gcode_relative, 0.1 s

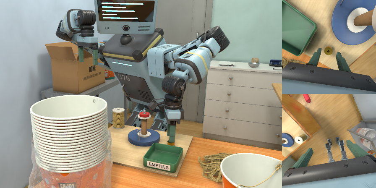R 431 29 294, 0 0 -100, 0 -100 0, 110. L 401 538 48, 1 0 -100, -69 -72 -1, 49. Base. Camera 1157 1096 485, -69 -67 -27, -70 72 2

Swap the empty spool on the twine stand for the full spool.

T2 G91 G1 X3.4 Y-9.2 Z19.4 A0.0 B0.0 C0.0 S57.8
